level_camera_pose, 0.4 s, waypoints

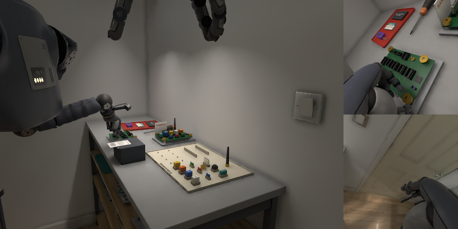R -10 -39 304, 0 100 0, 100 0 6, 96, tips 15 -12 123, 21 106 124, 4 106 125, -13 107 122, -28 104 102. L -278 361 1124, 1 100 -1, -6 -1 -100, 15, tips 15 -25 124, 15 -68 125, 6 -42 72, -10 -40 65, -21 -38 58. Base. Camera 414, 0 21 98, 100 0 0
R498490326500600500600500506096t500500500i500500500m500500500r500500500l500500500 L431590531501600499494499400015t500500500i500500500m500500500r500500500l500500500 B500500500

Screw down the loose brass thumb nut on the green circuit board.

L431591531500600500559500420015i500501500m500499501r500500501
